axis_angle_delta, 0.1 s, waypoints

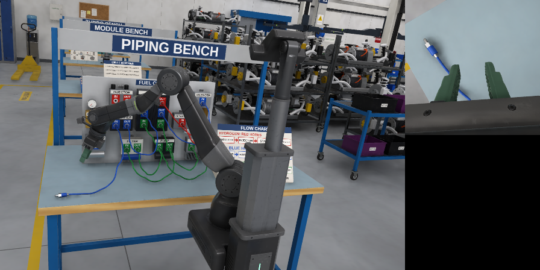R 472 524 147, 16 36 -92, 92 -40 1, 34. Base. Camera -1044 588 753, 89 -35 -30, -34 -94 11

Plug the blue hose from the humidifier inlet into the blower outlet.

position: -5.6 3.5 -4.1; rotation: 0.07 -0.01 1.00 18.0
base: 0.0 0.0 0.0
